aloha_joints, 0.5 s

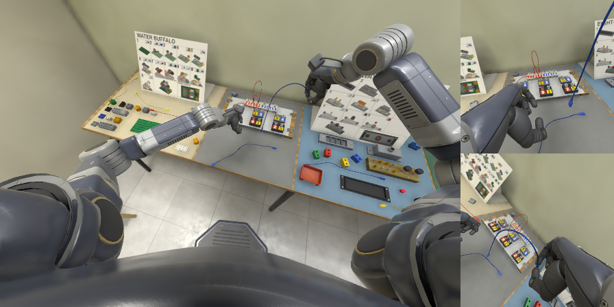R joints 51 80 -70 95 64 -80 32, 553 -219 347, -4 3 -100, 99 13 -4, 1, tips 19 34 106, 19 55 108, 6 45 63, -10 43 56, -22 42 51. L joints 35 55 -88 88 36 -47 70, 553 -1 175, 0 -50 -87, -100 1 0, 12, tips 18 -27 106, 18 -66 108, 6 -43 74, -10 -41 66, -21 -39 60. Torso joints 649. Base. Camera 100 5 730, 49 5 -87, 9 -100 0
[0.606, 0.960, -1.543, 1.542, 0.632, -0.823, 1.226, 0.13, 0.018, -0.027, 0.106, 0.018, -0.066, 0.108, 0.006, -0.043, 0.074, -0.010, -0.041, 0.066, -0.021, -0.039, 0.060, 0.893, 1.400, -1.216, 1.664, 1.124, -1.401, 0.558, 0.01, 0.019, 0.034, 0.106, 0.019, 0.055, 0.108, 0.006, 0.045, 0.063, -0.010, 0.043, 0.056, -0.022, 0.042, 0.051, 0.649, 0.000, 0.000, 0.000]

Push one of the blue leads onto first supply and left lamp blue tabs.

[0.560, 0.977, -1.540, 1.482, 0.693, -0.778, 1.163, 0.13, 0.017, -0.027, 0.107, 0.018, -0.066, 0.108, 0.006, -0.043, 0.074, -0.010, -0.041, 0.066, -0.021, -0.039, 0.060, 0.893, 1.400, -1.216, 1.662, 1.125, -1.401, 0.557, 0.00, 0.018, 0.041, 0.103, 0.020, 0.046, 0.103, 0.006, 0.045, 0.063, -0.011, 0.043, 0.056, -0.021, 0.041, 0.051, 0.649, 0.000, 0.000, 0.000]
